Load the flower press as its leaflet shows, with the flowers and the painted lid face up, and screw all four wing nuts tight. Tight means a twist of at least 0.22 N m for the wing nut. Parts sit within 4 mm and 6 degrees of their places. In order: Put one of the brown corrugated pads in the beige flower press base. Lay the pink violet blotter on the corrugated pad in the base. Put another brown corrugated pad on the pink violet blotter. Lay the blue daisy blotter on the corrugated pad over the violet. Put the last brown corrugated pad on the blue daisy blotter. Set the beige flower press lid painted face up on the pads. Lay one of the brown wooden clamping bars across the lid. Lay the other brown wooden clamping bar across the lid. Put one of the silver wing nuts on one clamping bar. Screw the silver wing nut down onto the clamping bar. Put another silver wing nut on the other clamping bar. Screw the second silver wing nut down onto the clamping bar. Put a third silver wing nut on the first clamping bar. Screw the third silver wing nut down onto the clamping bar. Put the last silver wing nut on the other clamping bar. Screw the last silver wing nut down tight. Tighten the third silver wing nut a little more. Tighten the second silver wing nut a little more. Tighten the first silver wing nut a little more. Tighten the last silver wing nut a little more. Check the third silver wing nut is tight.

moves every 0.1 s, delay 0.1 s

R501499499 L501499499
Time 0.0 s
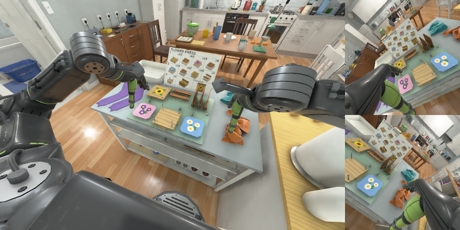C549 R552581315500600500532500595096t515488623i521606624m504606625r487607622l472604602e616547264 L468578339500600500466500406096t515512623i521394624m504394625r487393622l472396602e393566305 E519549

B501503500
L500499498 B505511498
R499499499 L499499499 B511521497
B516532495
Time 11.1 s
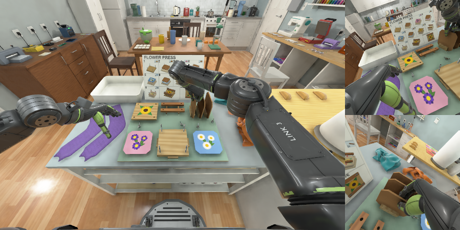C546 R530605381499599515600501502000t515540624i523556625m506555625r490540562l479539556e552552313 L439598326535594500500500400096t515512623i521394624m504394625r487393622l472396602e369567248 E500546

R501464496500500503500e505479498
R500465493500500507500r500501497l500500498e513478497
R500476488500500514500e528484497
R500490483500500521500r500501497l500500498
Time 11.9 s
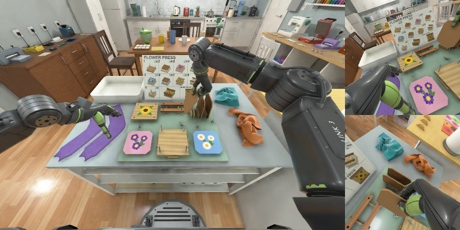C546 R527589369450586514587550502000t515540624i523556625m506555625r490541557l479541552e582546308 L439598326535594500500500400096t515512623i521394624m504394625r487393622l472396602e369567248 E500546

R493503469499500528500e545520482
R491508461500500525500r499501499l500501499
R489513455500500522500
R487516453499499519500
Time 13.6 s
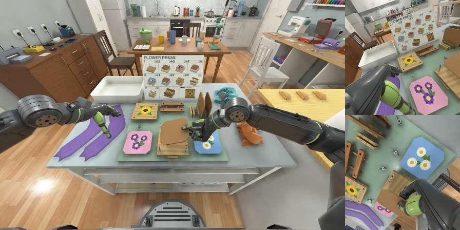C546 R513604326405530513530595501000t515540624i523556625m507555625r490542556l478542551e617570282 L439598327535594500500500400096t515512623i521394624m504394625r487393622l472396602e369567248 E500546

R497508500
R498513499499500500500
R500516499
R501517499
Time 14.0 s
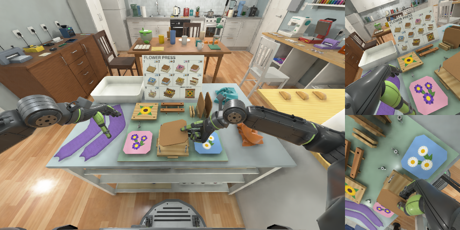C546 R512608326405529512530595500000t515540624i523556625m507555625r490542556l478542551e616572282 L439599327535594500500500400096t515512623i521394624m504394625r487393622l472396602e369567248 E500546

R501517499
R500517499500500498500
R500516499500500497500
R500514499500500496500
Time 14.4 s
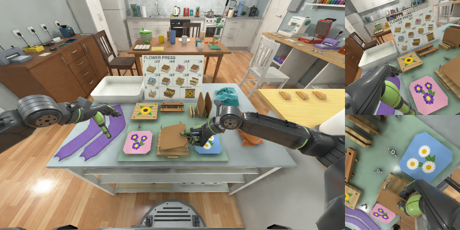C546 R512616326406531512531595500000t515540624i523556625m507555625r490542556l478542551e615576282 L439598327535594500500500400096t515512623i521394624m504394625r487393622l472396602e369567248 E500546

R500512499500500495500t501510497i499495498m499493497
R501507499t500503499i500498499m500498499
Rt500499500i500501500m500501500
Rt500497500i500503500m500503500
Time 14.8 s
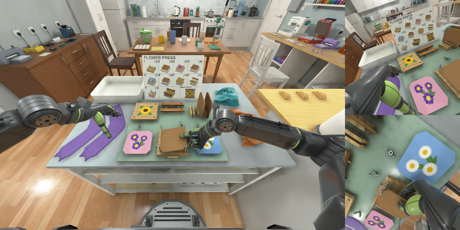C546 R512621326407536512536593500002t515540625i523556625m507556626r490542556l478542551e614577283 L439599327535594500500499400096t515512623i521394624m504394625r487393622l472396602e369567248 E500546

Rt500495500i500505500m500505500
Rt500493500i500505500m500505500r500500503l500498503
Rt500495500i500502500m500503500r500499503l501497505
Rt500498500r500498507l500499503
